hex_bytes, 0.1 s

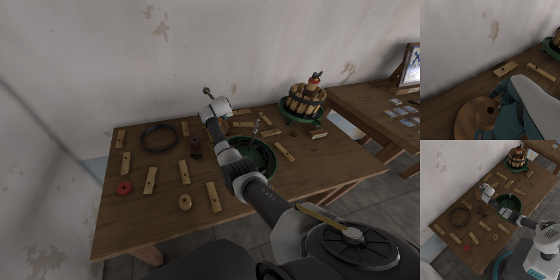R 53 548 700, -32 90 30, 69 0 73, 41, tips 15 9 124, 15 85 125, 6 44 74, -10 40 67, -22 39 60. Base. Head -26 43. Camera 631, 2 72 69, 100 -3 0

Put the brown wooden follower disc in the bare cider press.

8008008008008008009788018288008007D0801800800800800800800800800800800800800800800
